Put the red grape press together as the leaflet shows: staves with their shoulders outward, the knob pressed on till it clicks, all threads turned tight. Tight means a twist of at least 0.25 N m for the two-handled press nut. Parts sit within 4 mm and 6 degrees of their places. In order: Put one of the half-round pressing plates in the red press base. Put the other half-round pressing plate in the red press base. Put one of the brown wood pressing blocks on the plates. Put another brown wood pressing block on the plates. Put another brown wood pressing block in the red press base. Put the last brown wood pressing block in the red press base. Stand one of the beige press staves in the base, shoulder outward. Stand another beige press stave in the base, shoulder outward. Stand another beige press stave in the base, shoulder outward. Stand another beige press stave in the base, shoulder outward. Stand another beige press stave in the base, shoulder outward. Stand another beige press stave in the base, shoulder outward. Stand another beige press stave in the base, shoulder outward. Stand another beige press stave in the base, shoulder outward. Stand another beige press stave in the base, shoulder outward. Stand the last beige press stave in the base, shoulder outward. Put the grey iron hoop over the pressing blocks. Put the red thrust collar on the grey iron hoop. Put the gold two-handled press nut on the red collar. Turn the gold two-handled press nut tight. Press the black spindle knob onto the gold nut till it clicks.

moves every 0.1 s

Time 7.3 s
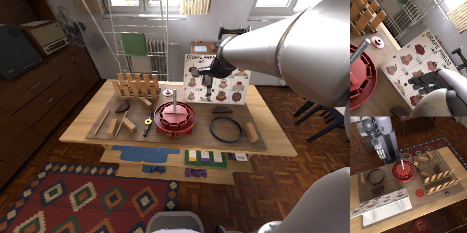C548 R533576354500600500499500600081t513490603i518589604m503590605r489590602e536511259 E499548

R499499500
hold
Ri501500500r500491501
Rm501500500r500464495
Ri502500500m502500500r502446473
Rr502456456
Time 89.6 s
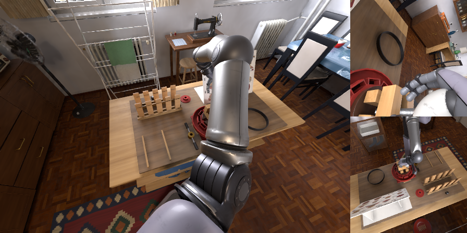C553 R551616380497597476599499485031t512517604i520561606m505561605r492534555e535540325 E454553

R446506526507454501500e475487494
R446506526508454502500
R446507525508454503500
R446507525507453503500
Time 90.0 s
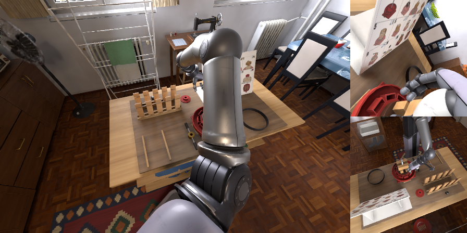C553 R535619389506599485593499535031t512517604i520561606m505561605r492534555e528537323 E454553

R446507524507453504500
R447507524506454505500
R447507524506454506500e498502501
R448507525505454507500e501506504
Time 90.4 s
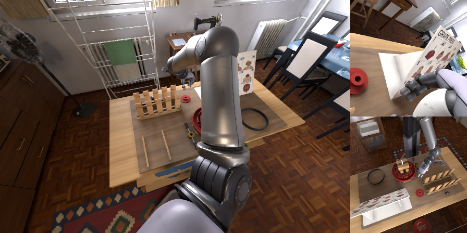C553 R518621397507600495564499577031t512517604i520561606m505561605r492534555e526536323 E454553

R448508525504454507500e506512508
R448509525504454507500
R449512525503454508500
R451513525502456508500
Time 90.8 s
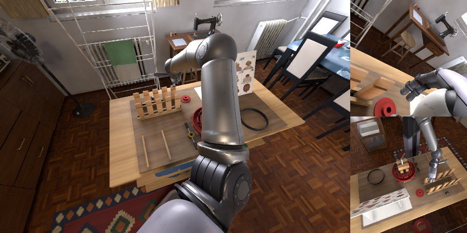C553 R500625406501600500517500598031t512517604i520561606m505561605r492534555e528541326 E454553

R458514523502460508500
R466515520502467507500
R476513515502475506500
R485511510501483504500
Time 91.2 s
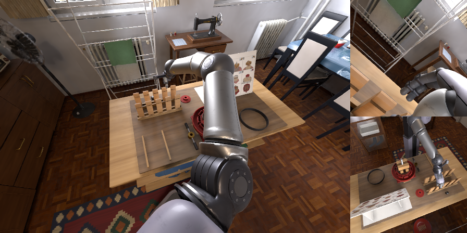C553 R487630412493600500477498597031t512517604i520561606m505561605r492534555e533555332 E454553

R493507506
R498503502
hold
hold
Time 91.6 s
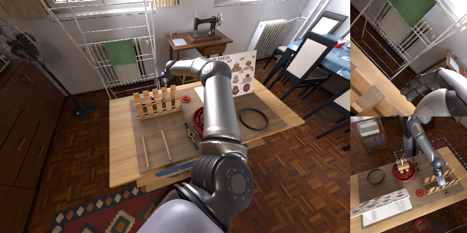C553 R485632414492600500469498595031t512517604i520561606m505561605r492534555e533560333 E454553

hold
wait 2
R500508498501500501500t500505500i500494500m500495500
R500515497502501501500
R500520497t500505500
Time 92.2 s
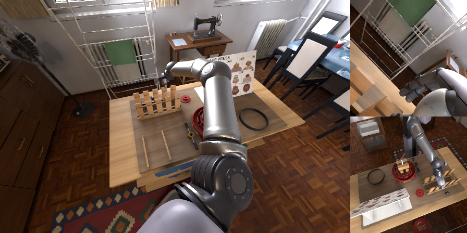C553 R485634414491600500470497595024t512520605i520557606m505558605r492534555e533561333 E454553

R500517498t500502500i500497499m500499500
R500512498t501506499i500496499m500497500r500500499
Rt500501500i500499500m500499500r500501500
Rt500505498i500498499m500497499r500500499
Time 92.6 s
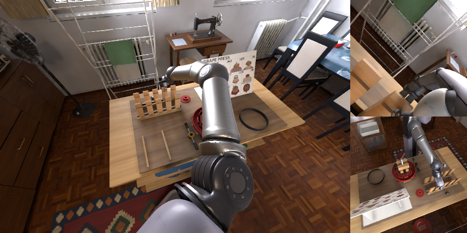C553 R485639413490600501470496595016t513525604i520553605m505555605r492534555e532562333 E454553

Rt500499500i500502500m500499500r500500501
hold
Rm500501501
R500499499t500503501i500497501m500496501
Rm500495500
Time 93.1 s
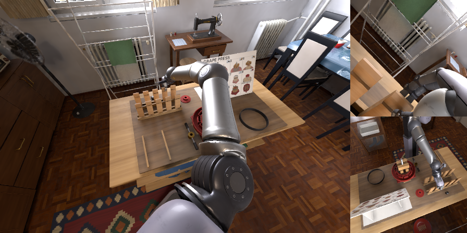C553 R485639413490600501470496595017t513525604i520554605m505554606r492534556e532563334 E454553

Rt500504500i500495500m500494500
Rt500505500i500493500m500494500
Rt500505500i500494500m500495500
Rt500501500i500494500m500498500
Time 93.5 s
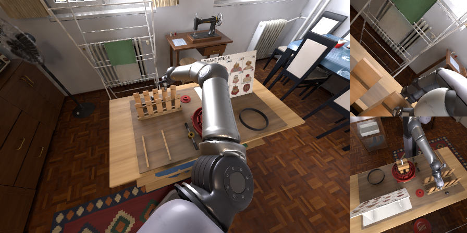C553 R485639413490600501470496595006t513529605i520548606m505548606r492534556e532563334 E454553

Rt500504499i500497499m500498499
Rt501509497i499496498m500496498r500500498
Rt501515495i498495497m500494497
Ri498494497m500493496r500500497
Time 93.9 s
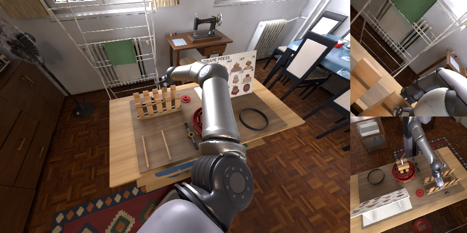C553 R485639413490600501470496595005t513529605i520547606m505547606r492534554e532563334 E454553

Rt500509498r500498499
Rt501513495m499494497
Rt501514495r500498499
Rr500498499
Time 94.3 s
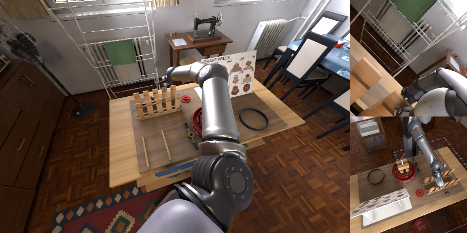C553 R485639413490600501470496595004t513530605i520547605m505547605r492531553e532563334 E454553

Rr500498500
hold
Rr500499501
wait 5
R500498498
hold
hold
hold
R500491499
R500483499
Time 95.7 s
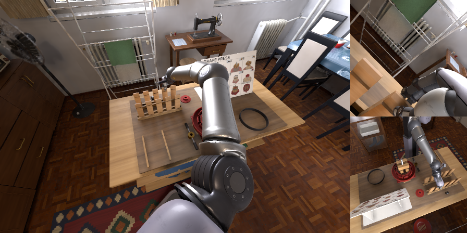C553 R485639413490600501470496595004t513530605i520547605m505547605r492530554e532562333 E454553

R500472499
R499465497500501500500
R499459488502508499500e497460488
R501457478505517499500e483438478
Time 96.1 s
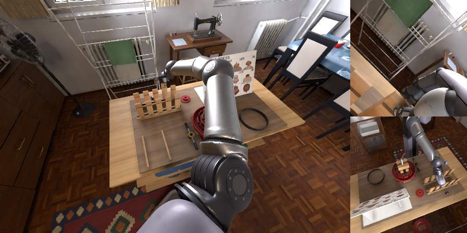C553 R485631413490600502471496596004t513530605i520547605m505547605r492530554e534557332 E454553

R507458471509524498500e466426468
R515462469512528498500e463432463
R521466470514529498500e468445464
R527470472518532498500e477458468
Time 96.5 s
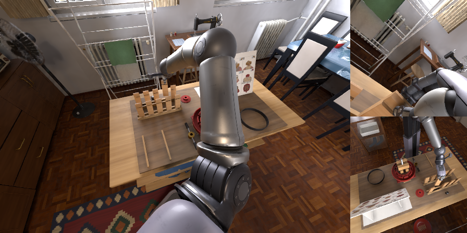C553 R488617404495599515499485599004t513530605i520547605m505547605r492530554e524535322 E454553

R532472474522534497500e481469473
R536477477524536494500e479481479
R538482478523537493500e474491486
R539491475518539491500
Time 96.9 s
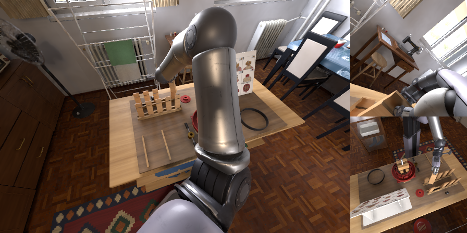C553 R499609398509592537534462586004t513530604i520547605m505547605r492530554e517527314 E454553

R539499471512541492500
R538507463505543494500
R537511458499544498500
R536514453495544502500
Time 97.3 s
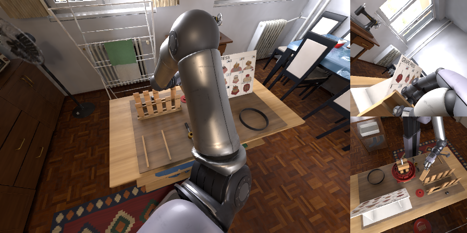C553 R511609390530587538561452563004t513530604i520547605m505547605r492530554e511528314 E454553

R536515452492543506500
R535516452491542511500
R534516455491539514500
R532516460493534514500
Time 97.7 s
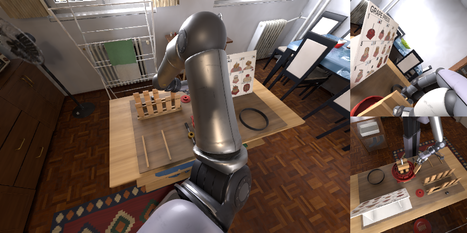C553 R523614375536592516587461531004t513530604i520547605m505547605r492530554e516529316 E454553

R528514466494528513500
R522512475496520510500
R516509483498514507500
R509505490499508504500
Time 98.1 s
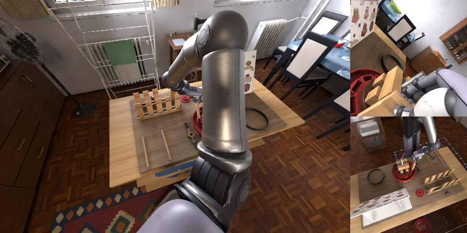C553 R532619364525597501597475504004t513530604i520547605m505547605r492530554e525529317 E454553

R504502495
hold
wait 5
R500499500
hold
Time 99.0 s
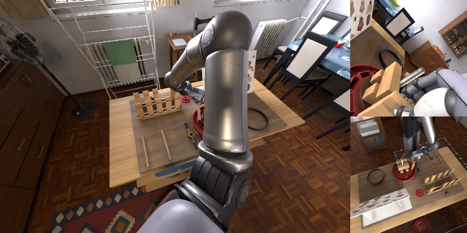C553 R533620363523597500597477501004t513530604i520547605m505547605r492530554e527529317 E454553

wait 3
R500500498
R502502498
R503504497500501500500
R504505497
